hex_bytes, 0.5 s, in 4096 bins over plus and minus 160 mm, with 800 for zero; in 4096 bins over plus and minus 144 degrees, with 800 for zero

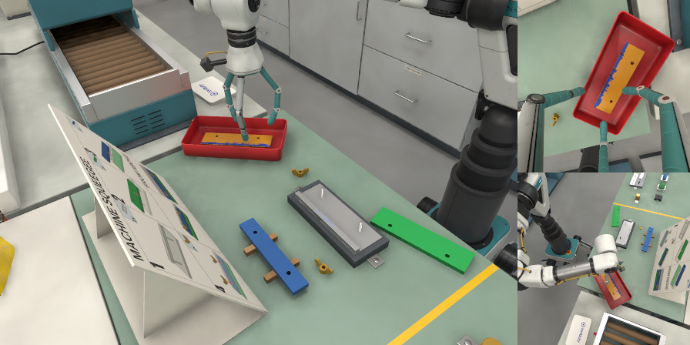R -55 506 759, 0 100 0, 24 0 97, 84, tips 0 -48 199, 42 24 200, -42 24 200. Camera 1427, -5 66 75, 100 7 0

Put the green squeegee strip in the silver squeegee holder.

2164F47FA80080187E850800800800800800800800800800
